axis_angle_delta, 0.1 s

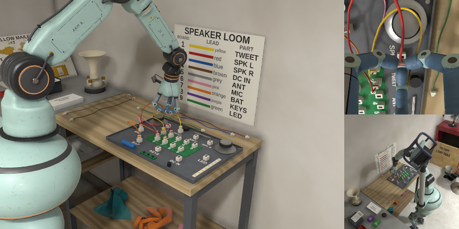R 520 -38 74, 1 18 -98, 87 -49 -8, 9, tips 0 -13 132, 11 7 132, -9 6 130. Base. Camera -412 -900 603, 69 61 -39, 67 -74 2

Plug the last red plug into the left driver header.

position: 0.0 0.0 0.0; rotation: -0.70 -0.10 0.71 0.1; gripper: 0.0; thumb: 0.0 0.6 -0.4; index: -0.9 -0.7 -0.8; middle: 0.5 -0.2 -0.3
base: 0.0 0.0 0.0
